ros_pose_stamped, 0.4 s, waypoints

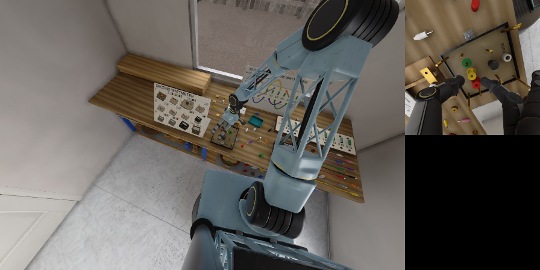R 569 138 836, -3 4 -100, -78 62 5, 34, tips 0 -30 176, 30 124 158, 0 27 179, -30 125 157. Base. Camera 6 217 1663, 48 10 -87, 20 -98 0
pose: {position: {x: 0.5685, y: 0.1380, z: 0.8359}, orientation: {x: 0.436, y: -0.899, z: -0.024, w: 0.005}}
gripper: {position: 0.0339}
thumb: {thumb_x: 0.0000, thumb_y: -0.0298, thumb_z: 0.1762}
index: {index_x: 0.0303, index_y: 0.1236, index_z: 0.1578}
middle: {middle_x: 0.0000, middle_y: 0.0274, middle_z: 0.1786}
ring: {ring_x: -0.0303, ring_y: 0.1245, ring_z: 0.1570}
base: {forward: 0.0000, left: 0.0000, turn_left: 0.000}

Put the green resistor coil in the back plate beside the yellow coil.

pose: {position: {x: 0.5345, y: 0.0791, z: 0.8604}, orientation: {x: 0.436, y: -0.900, z: -0.022, w: 0.010}}
gripper: {position: 0.0358}
thumb: {thumb_x: 0.0000, thumb_y: -0.0302, thumb_z: 0.1761}
index: {index_x: 0.0303, index_y: 0.1247, index_z: 0.1567}
middle: {middle_x: 0.0000, middle_y: 0.0286, middle_z: 0.1785}
ring: {ring_x: -0.0303, ring_y: 0.1247, ring_z: 0.1574}
base: {forward: 0.0000, left: 0.0000, turn_left: -0.001}
